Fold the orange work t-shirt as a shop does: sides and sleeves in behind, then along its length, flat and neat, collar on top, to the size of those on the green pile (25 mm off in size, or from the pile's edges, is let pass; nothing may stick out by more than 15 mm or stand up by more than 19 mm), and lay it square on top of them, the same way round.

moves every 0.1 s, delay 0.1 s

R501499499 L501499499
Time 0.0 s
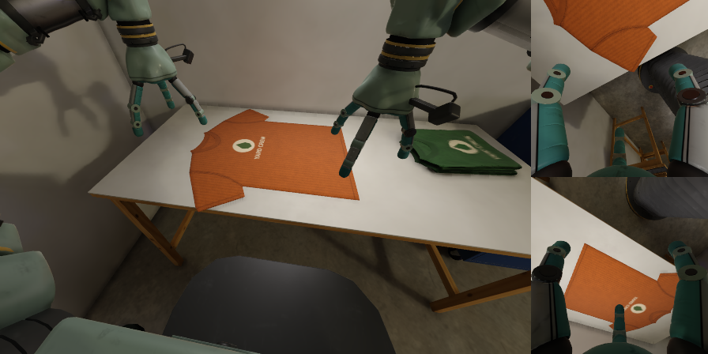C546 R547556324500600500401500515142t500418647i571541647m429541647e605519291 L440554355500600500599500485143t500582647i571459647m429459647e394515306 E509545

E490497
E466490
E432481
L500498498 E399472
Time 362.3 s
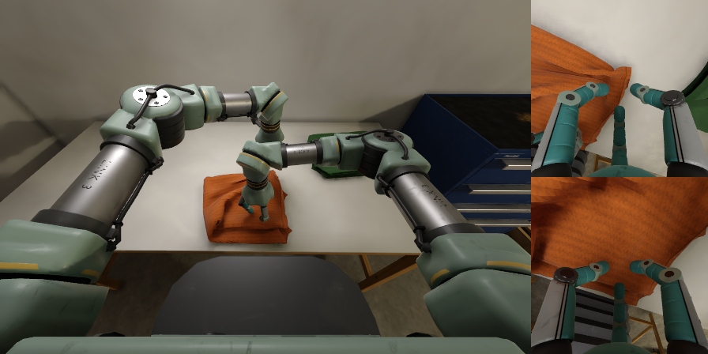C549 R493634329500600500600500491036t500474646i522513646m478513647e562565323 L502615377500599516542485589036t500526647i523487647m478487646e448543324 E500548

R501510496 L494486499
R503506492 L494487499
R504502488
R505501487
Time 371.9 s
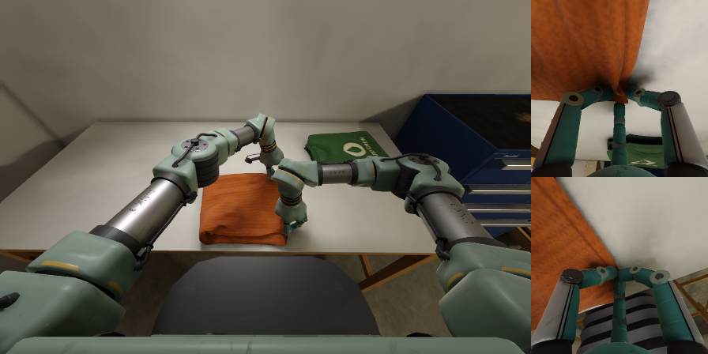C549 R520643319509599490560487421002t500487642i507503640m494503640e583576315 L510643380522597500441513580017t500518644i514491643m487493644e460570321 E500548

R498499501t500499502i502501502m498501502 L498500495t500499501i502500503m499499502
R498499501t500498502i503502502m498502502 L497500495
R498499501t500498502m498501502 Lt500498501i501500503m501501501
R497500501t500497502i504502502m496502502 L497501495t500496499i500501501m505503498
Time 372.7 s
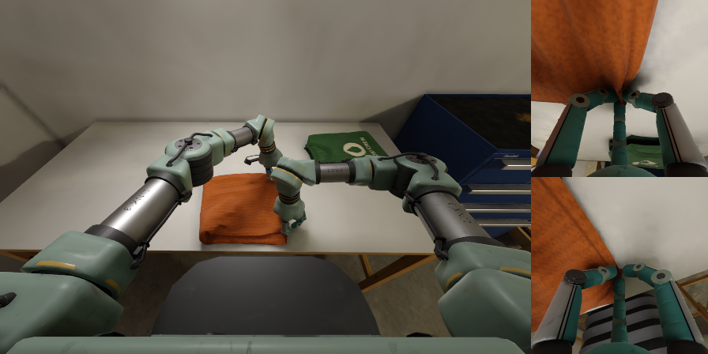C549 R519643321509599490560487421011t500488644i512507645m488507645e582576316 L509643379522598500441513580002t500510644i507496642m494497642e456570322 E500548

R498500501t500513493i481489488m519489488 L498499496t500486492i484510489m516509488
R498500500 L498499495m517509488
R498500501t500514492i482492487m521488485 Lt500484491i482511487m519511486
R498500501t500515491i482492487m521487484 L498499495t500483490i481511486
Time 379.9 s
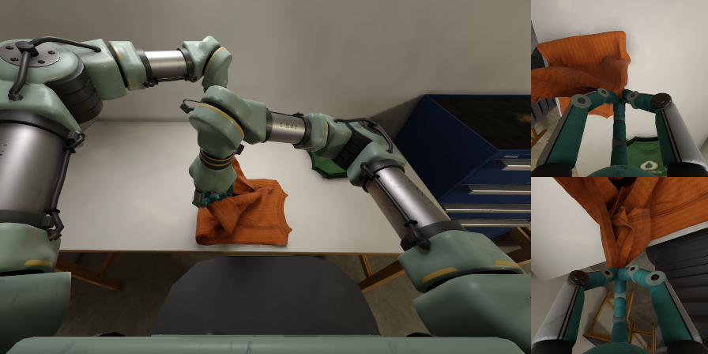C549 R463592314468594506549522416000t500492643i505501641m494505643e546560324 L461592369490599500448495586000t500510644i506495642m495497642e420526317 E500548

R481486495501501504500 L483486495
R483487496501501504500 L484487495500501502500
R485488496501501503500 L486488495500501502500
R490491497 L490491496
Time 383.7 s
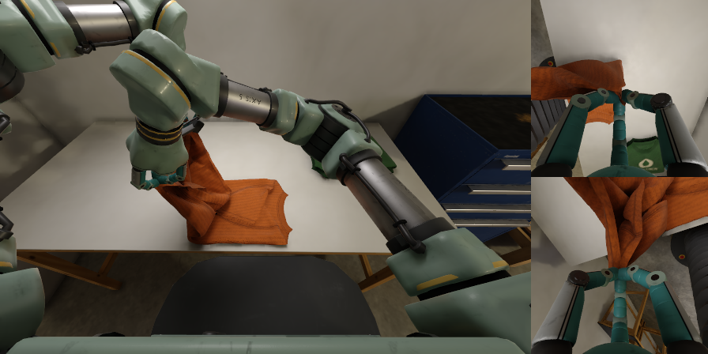C549 R440573313454588511545534417000t500492643i505501641m494505643e529550321 L440573368486599505451489586000t500510644i506495642m495497642e407514307 E500548

R489487498501500503500e495487498 L489486499
R490488499501500503500 L490487498501500500500
R492489499 L492489498
R495492499501500502500 L495492498
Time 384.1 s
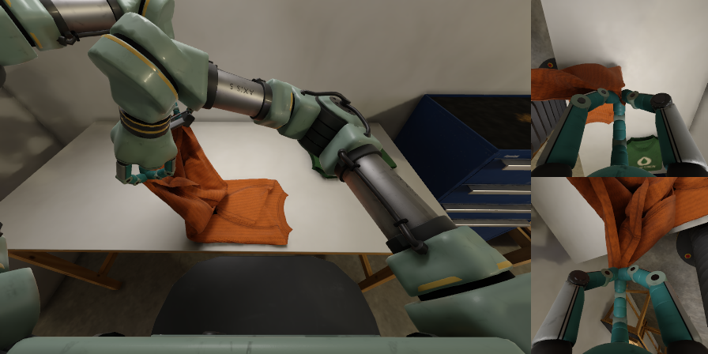C549 R436569313451586512543536417000t500492643i505501641m494505643e527546320 L436569368486599506451488586000t500510644i506495642m495497642e405512305 E500548

hold
hold
L501498499
hold
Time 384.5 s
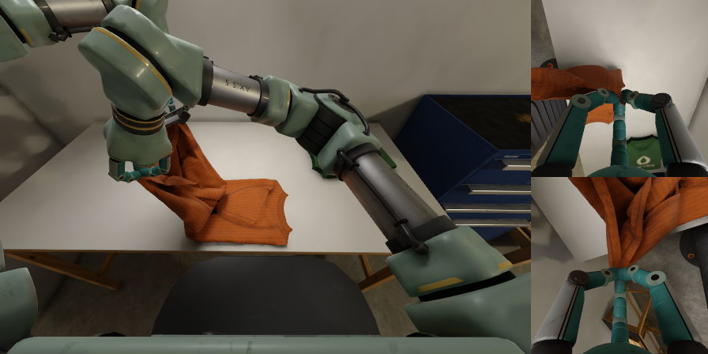C549 R435567313450586512543537418000t500492643i505501641m494505643e526545320 L434567368486599506451488586000t500510644i506495642m495497642e405511304 E500548

hold
hold
L501498498501500500500
hold
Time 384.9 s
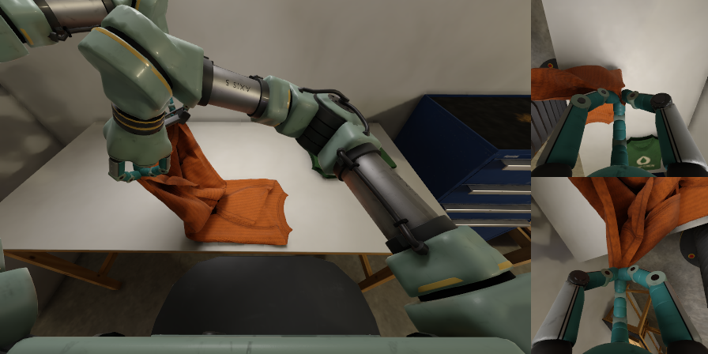C549 R435567313450586512543537418000t500492643i505501641m494505643e526545320 L434567368486599506451488586000t500510644i506495642m495497642e405511304 E500548

hold
hold
L502499499
R503498499 L503499499 B500501500
R504498499 L504499499 B500502500
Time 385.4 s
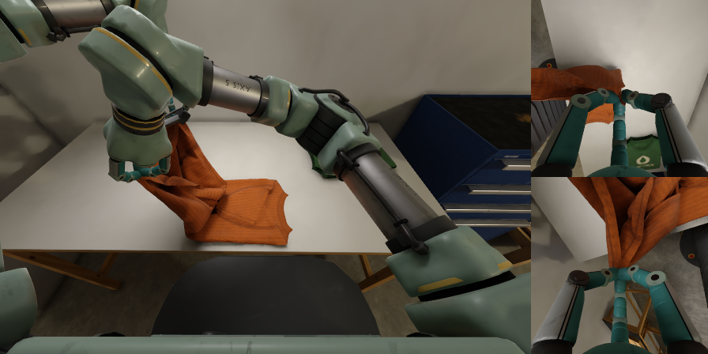C549 R435567313450586512543537418000t500492643i505501641m494505643e526545320 L434567368486599507451487586000t500510644i506495642m495497642e404511304 E500548

R505499498 L504498498 B500503500
R505499498 L505498498 B500504500
R506499498 L507498498 B500505500
R508498499 L508498499 B500506500
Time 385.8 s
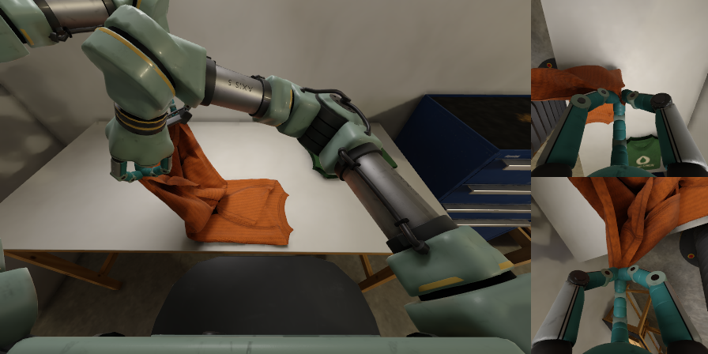C549 R436567313450586512543537418000t500492643i505501641m494505643e527546320 L435567368486599507451487586000t500510644i506495642m495497642e404511304 E500548

R509498499 L509499499 B500507500
R510499499 L510499499 B500507500
R511499499 L511499498 B500508500
R512499498 L512498498 B500509500
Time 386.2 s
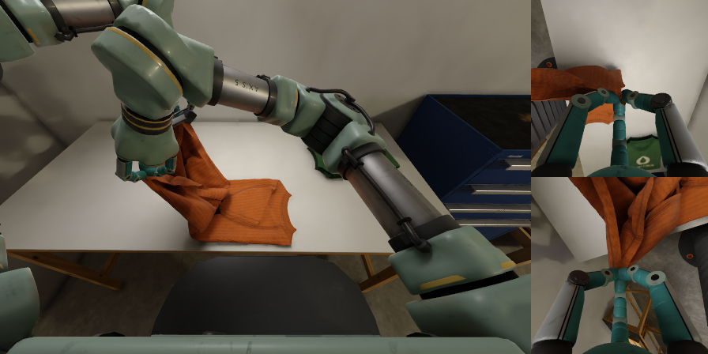C549 R438567313450586513543537418000t500492643i505501641m494505643e529546321 L438567368486599507451487586000t500510644i506495642m495497642e406511305 E500548

R513498498 L513498498 B500510500
R514499498 L514498499 B500510500
R515499499 L515498499 B500511500
R516499499 L516498499 B500512500
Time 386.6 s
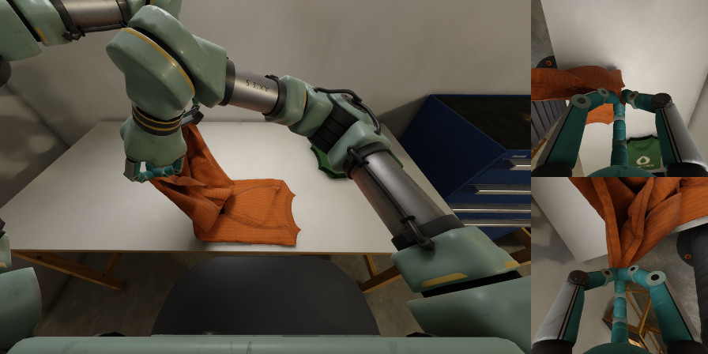C549 R442567312450586513543537418000t500492643i505501641m494505643e532546322 L441567368486599507451487586000t500510644i506495642m495497642e408511306 E500548

R517498499 L517499498 B500513500
R517498499 L517499498 B500513500
R518498498 L518499498 B500514500
R519499499 L519498499 B500514500
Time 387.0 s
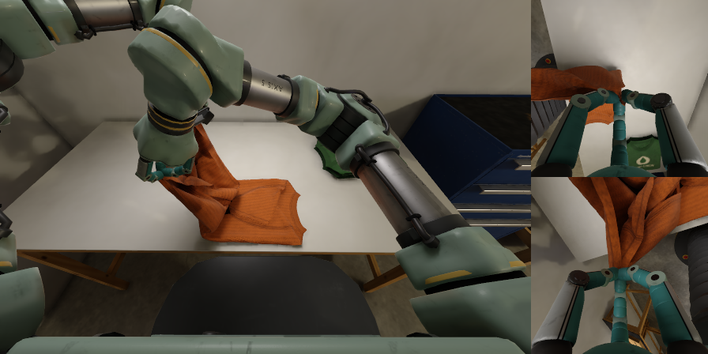C549 R447567312450585513543537418000t500492643i505501641m494505643e537546322 L446567368486599507451487586000t500510644i506495642m495497642e411511307 E500548

R520499499 L520498499 B500515500
R521499499 L520498499 B500515500
R521498499 L521498498 B500516500
R521498498 L521499498 B500516500
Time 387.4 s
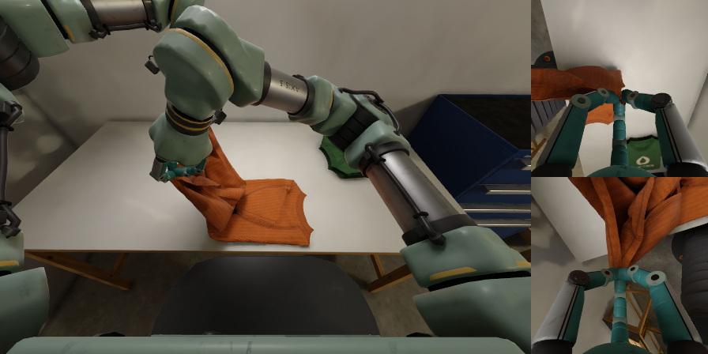C549 R453567313450585513543537418000t500492643i505501641m494505643e542547323 L452567368486599507451487586000t500510644i506495642m495497642e415511309 E500548

R521499498 L522499498 B500517500
R522499498 L522499498 B500517500
R523499499 L523498499 B500518500
R523499499 L523498499 B500518500
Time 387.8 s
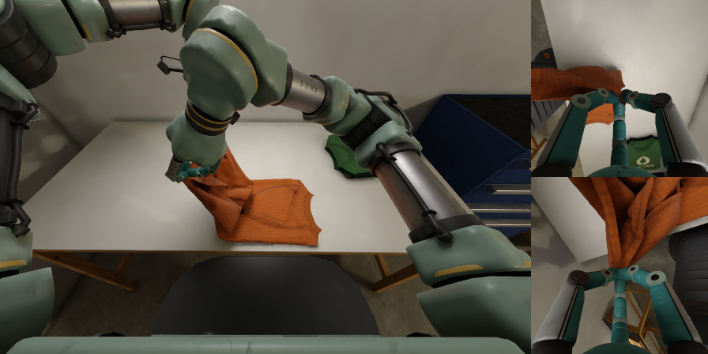C549 R459567312450585513543537418000t500492643i505501641m494505643e548548324 L459567368486599507451487586000t500510644i506495642m495497642e420510311 E500548

R523499499e519506500 L523498499 B500518500
R523499499e521507500 L523499498 B500517500
R524498499e522508500 L523498498 B500518500
R524499498 L524499498 B500518500
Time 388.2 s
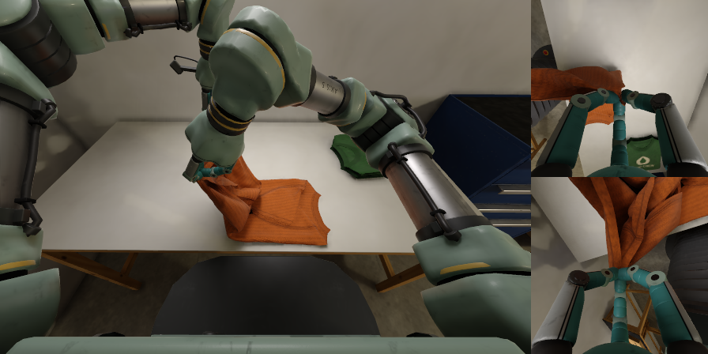C549 R467567312450585513543537418000t500492643i505501641m494505643e555549324 L466567368486599507451487586000t500510644i506495642m495497642e426510312 E500548

R523498498 L523498498 B500518500
R522499498 L523499498 B500518500
R523499499 L523499499 B500518500
R523499499 L523499499 B500518500
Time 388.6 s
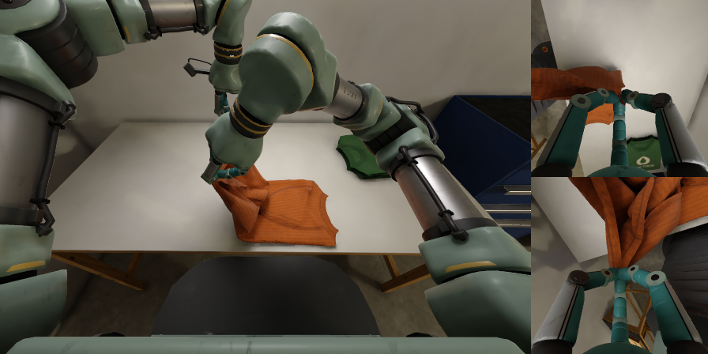C549 R474568312450585513543537418000t500492643i505501641m494505643e562551324 L474568368486599507451487586000t500510644i506495642m495497642e431511314 E500548

R523499499 L523499499 B500518500
R523499499 L523498498 B500517500
R522499498 L522498498 B500517500
R522499498 L522498498 B500517501
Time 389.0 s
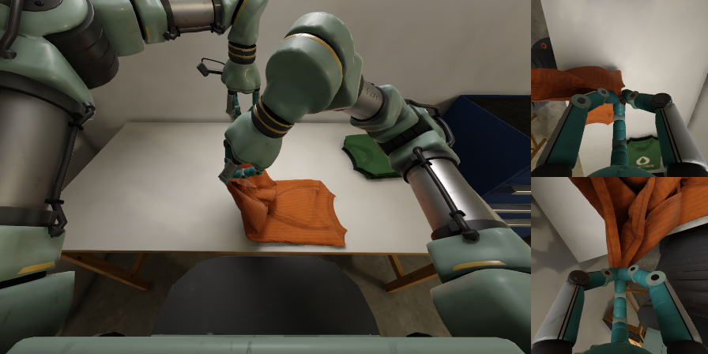C549 R482568312450585513543537418000t500492643i505501641m494505643e569552323 L481568368486599507451487586000t500510644i506495642m495497642e438512315 E500548

R521498498 L521499498 B500517500
R520498499 L520499498 B500516500
R520499499 L520499498 B500516500
R520499499 L520499498 B500516500
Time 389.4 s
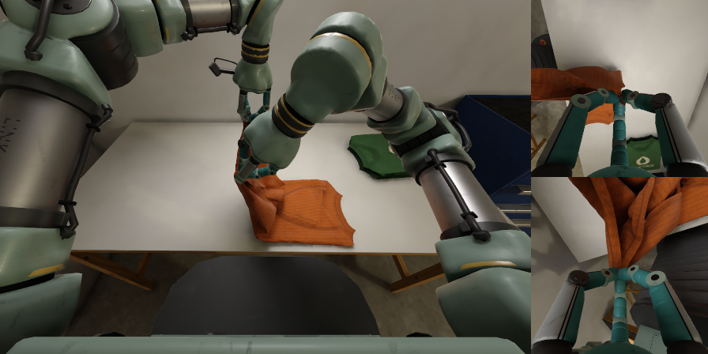C549 R489568312450585513543537418000t500492643i505501641m494505643e576553321 L488568368486599507451487586000t500510644i506495642m495497642e445512315 E500548

R519499499 L519499498 B500515500
R518499499 L517499499 B500514500
R517499498 L517498499 B500514500
R517499498 L517498498 B500513500
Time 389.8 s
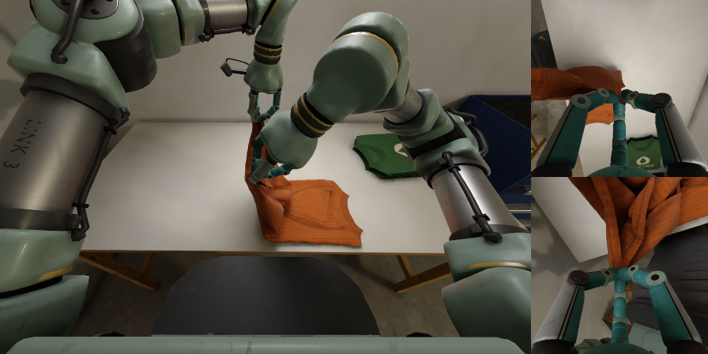C549 R495568312450585513543537418000t500492643i505501641m494505643e582554319 L495568368486599507451487586000t500510644i506495642m495497642e451513315 E500548

R515498498 L515498498 B500513500
R515498499 L514499498 B500512500
R513499499 L513499498 B500511500
R512499499 L512499498 B500510500
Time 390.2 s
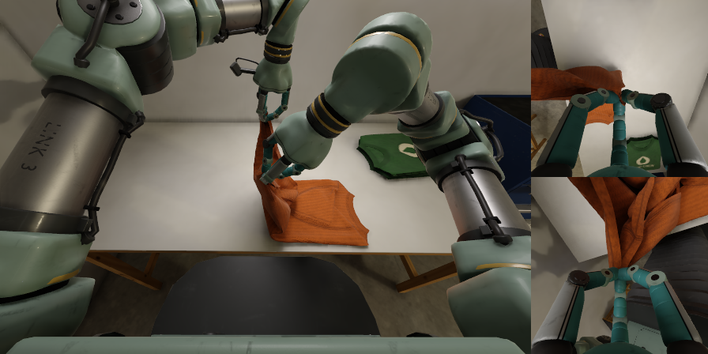C549 R501568312450585513543537418000t500492643i505501641m494505643e587554317 L500568368486599507451487586000t500510644i506495642m495497642e457514315 E500548

R512499498 L513499498 B500510500
R511499499 L511499499 B500509500
R510499499e509505495 L510499498e518509498 B500508500
R509499499 L508498498e517509499 B500508500
